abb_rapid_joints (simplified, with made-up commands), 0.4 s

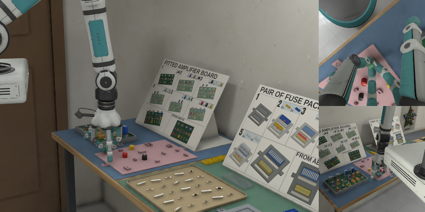R joints -12 43 128 23 10 -29, 418 97 25, -2 6 -100, 95 32 0, 8, tips 0 -12 146, 100 -33 140, 6 10 146, -6 10 146, -93 -30 144. Torso joints 761. Base. Camera 228 -1583 650, 21 94 -27, 98 -22 0
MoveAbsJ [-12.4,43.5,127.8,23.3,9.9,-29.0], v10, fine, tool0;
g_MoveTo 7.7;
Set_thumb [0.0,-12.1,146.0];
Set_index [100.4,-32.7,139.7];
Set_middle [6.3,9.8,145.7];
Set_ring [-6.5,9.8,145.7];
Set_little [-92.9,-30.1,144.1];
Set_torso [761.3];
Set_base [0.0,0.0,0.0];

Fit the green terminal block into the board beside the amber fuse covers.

MoveAbsJ [-18.4,40.9,126.1,19.2,13.8,-18.7], v150, fine, tool0;
g_MoveTo 0.0;
Set_thumb [0.0,10.2,130.1];
Set_index [99.8,-32.2,140.5];
Set_middle [-3.7,-6.2,133.7];
Set_ring [4.0,-6.0,133.2];
Set_little [-92.7,-30.0,144.2];
Set_base [0.2,0.1,0.0];
